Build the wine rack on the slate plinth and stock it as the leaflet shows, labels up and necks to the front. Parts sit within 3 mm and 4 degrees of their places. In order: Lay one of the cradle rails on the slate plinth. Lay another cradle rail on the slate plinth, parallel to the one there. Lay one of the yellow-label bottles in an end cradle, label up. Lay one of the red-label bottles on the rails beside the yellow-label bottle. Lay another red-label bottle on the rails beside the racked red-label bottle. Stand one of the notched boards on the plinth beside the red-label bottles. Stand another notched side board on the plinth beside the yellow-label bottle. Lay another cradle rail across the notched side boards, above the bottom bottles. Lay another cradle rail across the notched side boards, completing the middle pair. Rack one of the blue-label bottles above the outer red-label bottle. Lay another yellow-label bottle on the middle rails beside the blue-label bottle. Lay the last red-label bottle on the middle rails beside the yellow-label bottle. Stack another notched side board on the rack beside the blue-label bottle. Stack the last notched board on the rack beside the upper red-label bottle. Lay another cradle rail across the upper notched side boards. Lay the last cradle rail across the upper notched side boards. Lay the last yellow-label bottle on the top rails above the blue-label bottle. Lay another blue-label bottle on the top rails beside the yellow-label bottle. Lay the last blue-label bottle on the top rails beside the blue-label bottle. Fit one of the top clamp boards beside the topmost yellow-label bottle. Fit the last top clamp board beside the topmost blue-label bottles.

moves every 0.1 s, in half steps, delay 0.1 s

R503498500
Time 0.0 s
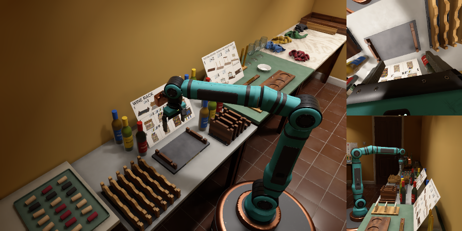C540 R510714485500600500425500433110

R504484498
R506464500501500501500
R514434496509500508500
R531402493521500519500
R554386487536498532500
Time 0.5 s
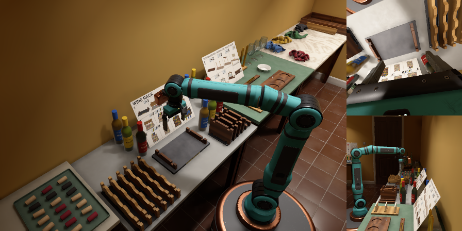C540 R511711485500600501425500433110

R578386481551498545500
R600402473558496553460
R619426465558494555460
R630450460552492551460
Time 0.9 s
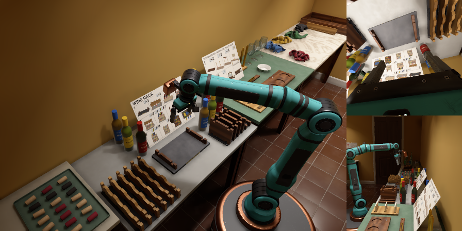C540 R519695482482596522426501433095

R636472457543490543462
R625486460532492534500
R603496465522492523500
R573500475513496516500
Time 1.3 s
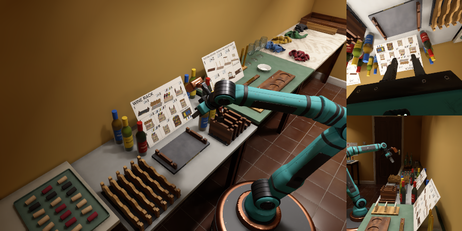C540 R538689476459581542429500430036

R541502485
R519502493503498503500
hold
hold
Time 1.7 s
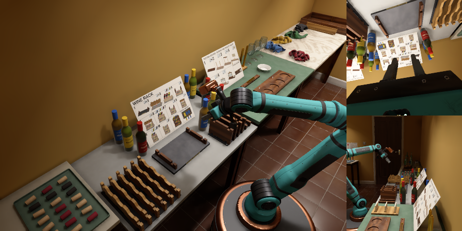C540 R548689473453575546430500429036

R501498498500500500500
hold
E503507
E511529
E522557
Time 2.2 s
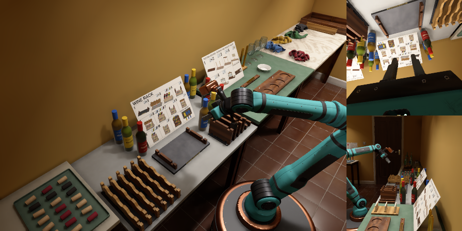C540 R548689473453575546430500428036

E531578
E531578
E522556
hold
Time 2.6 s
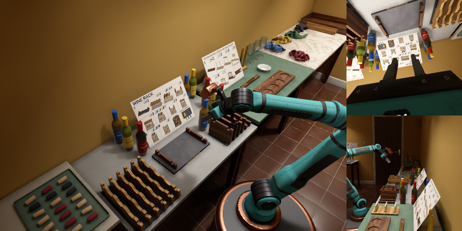C540 R548689473453575546430500428036

hold
hold
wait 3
R486510491
R468524484499500499500
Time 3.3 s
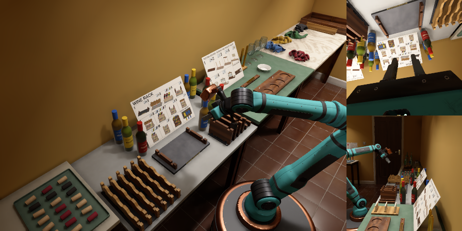C540 R548689473453575546430500428036

R439548473497500497500
R416568462496500496500
R396586454494500494500
R386596447493500493500
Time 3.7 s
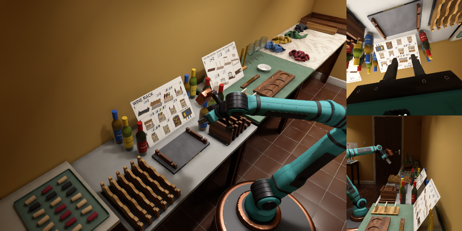C540 R540696470454576545430500429036

R380600444492500491500
R379604442490500490500
R379606442487500487500
R380608441486498486500
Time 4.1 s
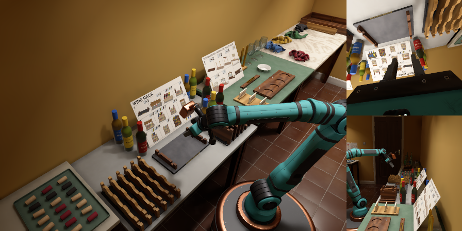C540 R524708463457579543430500429036

R383610441480498483500
R386612441478498480500
R395618444478498480500
R402624448479498479500
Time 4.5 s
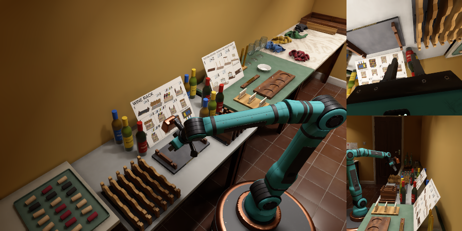C540 R506725454464586535430500428036

R417628455482500481500
R433626462485500484500
R455608474
R473582484
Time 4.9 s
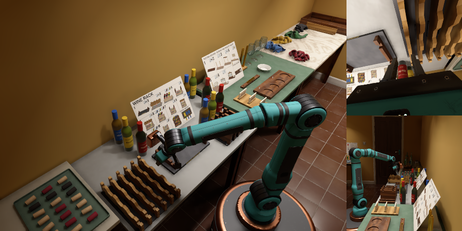C540 R492744447473593527430500428036

R490550493497500497500
hold
hold
hold
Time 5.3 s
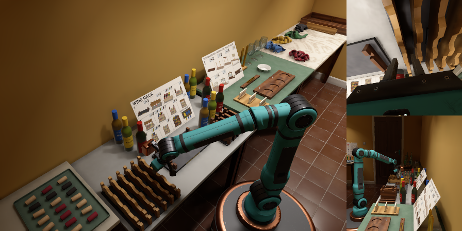C540 R489754445476594524430501428036

hold
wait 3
R504494499
hold
hold
